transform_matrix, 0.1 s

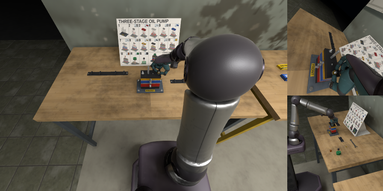R 509 77 117, 3 5 -100, 50 86 5, 8, tips 17 31 107, 18 63 107, 6 43 74, -10 40 66, -21 39 60. Camera 14 155 593, 57 1 -82, 2 -100 0
matrix: -0.864 0.502 0.029 0.509 0.503 0.863 0.046 0.077 -0.002 0.054 -0.999 0.117; gripper: 0.008; thumb: 0.017 0.031 0.107; index: 0.018 0.063 0.107; middle: 0.006 0.043 0.074; ring: -0.010 0.040 0.066; little: -0.021 0.039 0.060

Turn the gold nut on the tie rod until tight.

matrix: -0.863 0.504 0.028 0.509 0.505 0.862 0.046 0.077 -0.001 0.054 -0.999 0.117; gripper: 0.003; thumb: 0.017 0.036 0.107; index: 0.018 0.058 0.108; ring: -0.010 0.040 0.067; little: -0.022 0.040 0.059
